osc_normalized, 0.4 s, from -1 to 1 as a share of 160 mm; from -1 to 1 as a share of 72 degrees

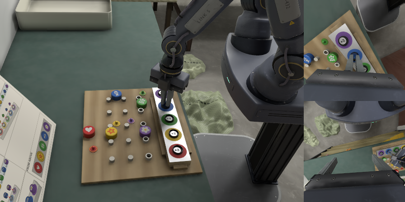R 312 -85 306, 0 0 -100, 0 100 0, 110. L 411 198 55, 0 1 -100, -88 47 0, 7. Base. Camera 491 890 679, -4 -74 -67, -100 -2 7

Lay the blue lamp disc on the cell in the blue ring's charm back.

[0.000, 0.000, 0.000, 0.000, 0.000, 0.000, -1.00, 0.000, 0.000, 0.000, 0.000, 0.000, 0.000, 0.70, 0.000, 0.000, 0.000]
